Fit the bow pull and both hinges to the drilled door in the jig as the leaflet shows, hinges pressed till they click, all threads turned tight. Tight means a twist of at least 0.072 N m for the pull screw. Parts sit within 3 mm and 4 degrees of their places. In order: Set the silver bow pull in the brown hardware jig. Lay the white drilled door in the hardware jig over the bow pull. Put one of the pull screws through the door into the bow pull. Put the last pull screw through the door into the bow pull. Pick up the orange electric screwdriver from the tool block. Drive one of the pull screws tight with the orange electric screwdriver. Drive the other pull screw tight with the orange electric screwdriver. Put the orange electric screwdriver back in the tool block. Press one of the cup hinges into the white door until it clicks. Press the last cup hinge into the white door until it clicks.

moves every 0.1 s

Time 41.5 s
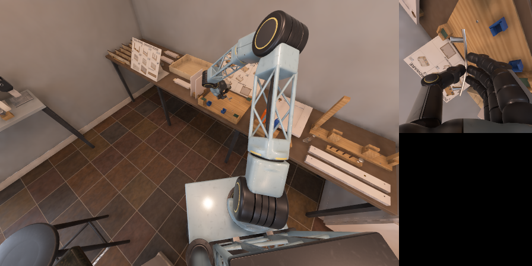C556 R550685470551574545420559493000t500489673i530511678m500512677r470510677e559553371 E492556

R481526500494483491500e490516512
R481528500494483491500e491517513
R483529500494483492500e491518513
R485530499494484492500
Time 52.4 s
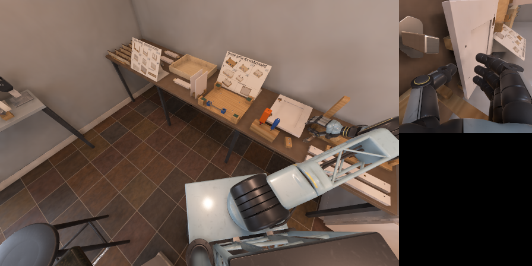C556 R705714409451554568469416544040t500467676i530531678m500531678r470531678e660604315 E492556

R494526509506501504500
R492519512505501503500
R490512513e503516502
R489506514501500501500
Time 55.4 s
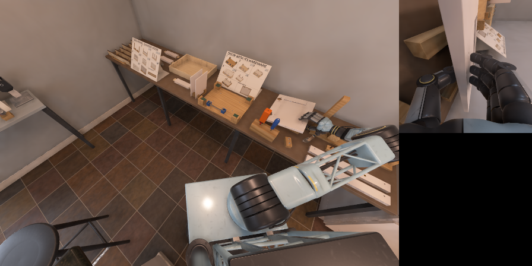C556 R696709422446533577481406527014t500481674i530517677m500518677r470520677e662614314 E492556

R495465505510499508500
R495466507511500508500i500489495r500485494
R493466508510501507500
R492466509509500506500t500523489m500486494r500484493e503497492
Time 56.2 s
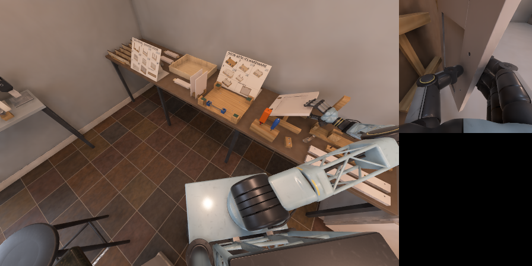C556 R691682430442509581495400507013t500484671i530521678m500521678r470522678e662608311 E492556

R495466506t500519493i500481492m500481492
R496468504503500502500e499485494
R497474503
R499479500
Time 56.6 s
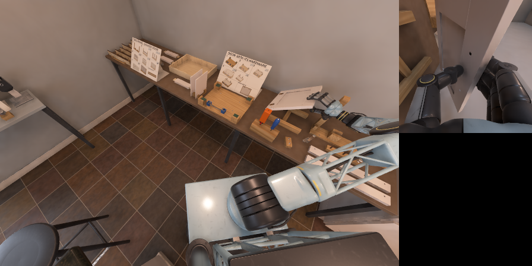C556 R690670432442508581496400507014t500484671i530521679m500521679r470522678e661599310 E492556

R499485500
R500489500
R500494500504500502500
Rt500518493i500480491m500481491r500482492
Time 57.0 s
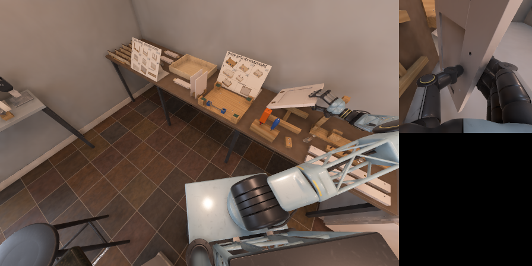C556 R690666432442507581496400506014t500484672i530521679m500521679r470522678e660597309 E492556

hold
hold
hold
R499498499504500502500
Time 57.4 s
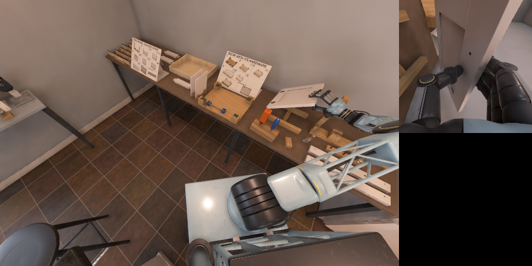C556 R690666432442507581496400506014t500484672i530521679m500521678r470522678e660597309 E492556

R498495499t500518494m500480491
R498490499503501502500
R496479499503502501500
R493467498503503501500
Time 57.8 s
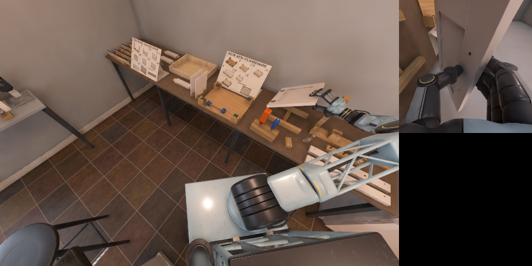C556 R689663432443505582497400505014t500483672i530521679m500521678r470521678e660594308 E492556

R488456498502505501500e489456483
R482450499502507502500e485448479
R476449501502508502500e481446478
R471452503502509501500e478447478
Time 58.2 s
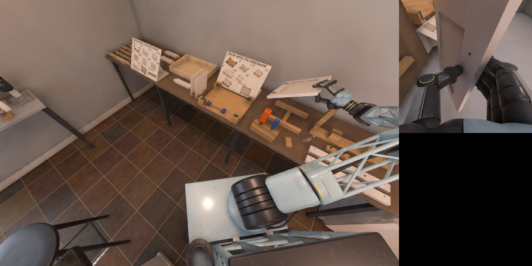C556 R682645432452506587498400506015t500483672i530521679m500521678r470521678e653573301 E492556

R465455506502510501500t500518494i500480490e475448479
R460459508502511501500e473451480
R456465510502511501500e472456483
R452470511502512501500e472460486
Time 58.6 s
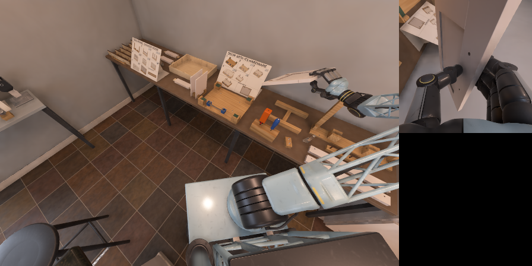C556 R667628436467507594499400508015t500483673i530520678m500521678r470521678e641551295 E492556

R450475513502513501500e472464489
R448479514502513501500e474470493
R450485514502512501500e478478496
R453490514503511500500e479480503
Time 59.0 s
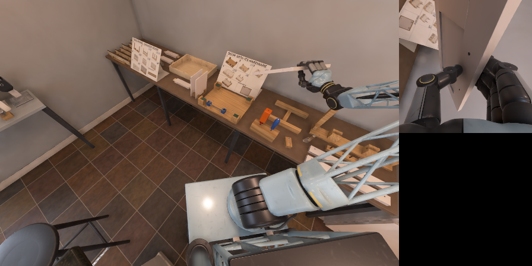C556 R647621442485509599501400509015t500482673i530520678m500521678r470521678e629537292 E492556

R456492513503511500500e476481512
R457494514503511500500e472480519
R456495514503511499500e468482524
R456497515503511499500t500518494m500481490r500482491e467484528
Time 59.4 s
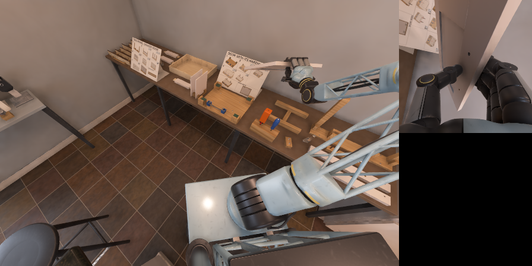C556 R629619448501510600502401510015t500482673i530520678m500521678r470521678e616529300 E492556

R456499515503511499500e468488531
R457501516504512499500e470491534
R458502516504512499500e471495535
R457503516503512499500e474499534
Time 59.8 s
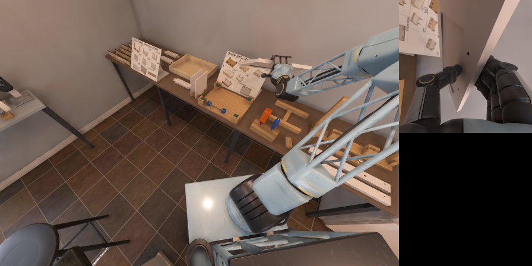C556 R612621454517510598504401509015t500481673i530520678m500520677r470520677e603524313 E492556

R457504515503511498500e476503535
R458506515503511498500e478507538
R458508517504512498500e480511542
R456510518504513499500e481516546
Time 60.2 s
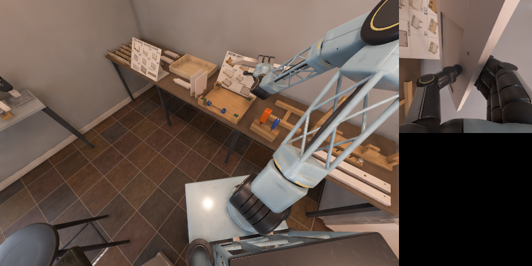C556 R597624459531511595504401510015t500481673i530520678m500520677r470520677e593526327 E492556

R454513518503513498500e480521549
R453515518503513498500e478526552
R453517519504513498500e476531555
R452520519504513498500e473537558
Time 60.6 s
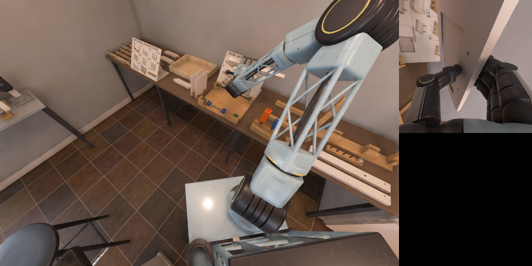C556 R577632467549511586506401509015t500481674i530520678m500520677r470519677e584535346 E492556

R452523519504513498500e469542558
R454527518504514497500e466547557
R456531518504514497500e464551554
R459534517504513497500e462554550
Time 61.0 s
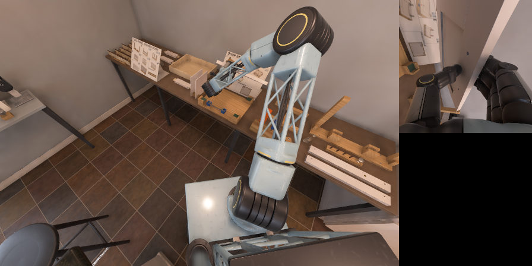C556 R558644474565510576507400507016t500480674i530520678m500519677r470519677e571552368 E492556

R464536515504512497500e461555544
R470538512504511497500e464554538
R476538509504509498500e468551531
R483534506503507498500e474544524
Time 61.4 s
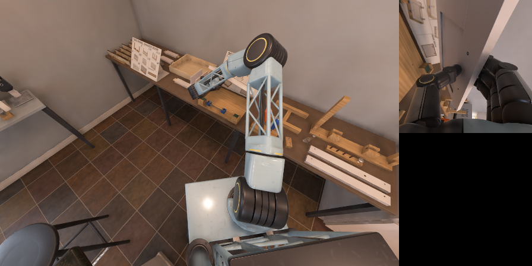C556 R547658479575508565507400504016t500480674i530520678m500519677r470519677e558574384 E492556

R490528504503506497500e480536517
R495518502502503496500e486525511
R498511500502501495500
Rt500521493r500485493
